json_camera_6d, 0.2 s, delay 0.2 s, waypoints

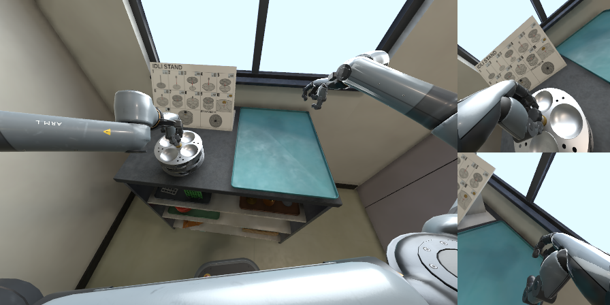R 347 -209 656, -17 65 74, -15 -76 63, 22, tips 17 20 107, 26 73 109, 6 43 74, -13 40 67. L -192 -51 560, 0 65 76, -5 76 -65, 23, tips 17 -27 123, 25 -67 124, 6 -66 124, -14 -42 57. Base. Head -5 50. Camera 546, 0 -64 -77
{"right": {"position": [0.347, -0.209, 0.656], "rotation": [-0.975, 0.002, -0.223, -0.147, -0.759, 0.634], "gripper": 0.022, "thumb": [0.017, 0.020, 0.107], "index": [0.026, 0.073, 0.109], "middle": [0.006, 0.043, 0.074], "ring": [-0.013, 0.040, 0.067]}, "left": {"position": [-0.192, -0.051, 0.560], "rotation": [0.999, 0.036, -0.028, -0.046, 0.762, -0.646], "gripper": 0.023, "thumb": [0.017, -0.027, 0.123], "index": [0.025, -0.067, 0.124], "middle": [0.006, -0.066, 0.124], "ring": [-0.014, -0.042, 0.057]}, "base": [0.000, 0.000, 0.000], "head": [-0.091, 0.872]}

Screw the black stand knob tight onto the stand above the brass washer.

{"right": {"position": [0.347, -0.209, 0.657], "rotation": [-0.974, 0.001, -0.227, -0.149, -0.757, 0.636], "gripper": 0.022, "thumb": [0.017, 0.020, 0.108], "index": [0.026, 0.073, 0.109], "middle": [0.006, 0.044, 0.074], "ring": [-0.013, 0.040, 0.067]}, "left": {"position": [-0.190, -0.051, 0.562], "rotation": [0.792, 0.467, -0.394, -0.611, 0.603, -0.512], "gripper": 0.009, "thumb": [0.019, -0.045, 0.118], "index": [0.024, -0.059, 0.122], "middle": [0.006, -0.057, 0.121], "ring": [-0.013, -0.041, 0.057]}, "base": [0.000, 0.000, 0.000], "head": [-0.091, 0.873]}
